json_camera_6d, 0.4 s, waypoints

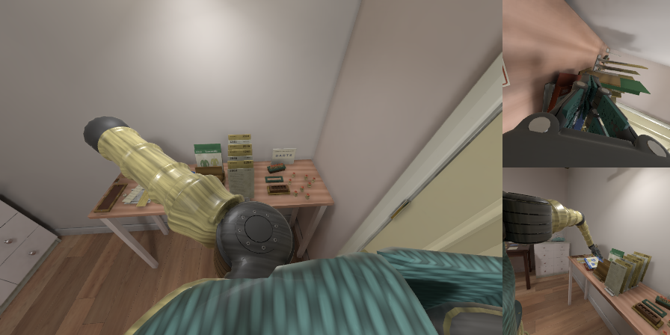R -461 -5 971, 94 23 27, 35 -72 -60, 0. Head -85 41. Camera 714, 0 -75 -66
{"arm": {"position": [-0.461, -0.005, 0.971], "rotation": [-0.051, -0.657, 0.752, 0.350, -0.717, -0.603], "gripper": 0.000}, "head": [-1.482, 0.716]}

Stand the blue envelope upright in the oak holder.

{"arm": {"position": [-0.454, -0.069, 0.900], "rotation": [0.088, -0.898, 0.431, 0.319, -0.384, -0.866], "gripper": 0.000}, "head": [-1.479, 0.716]}
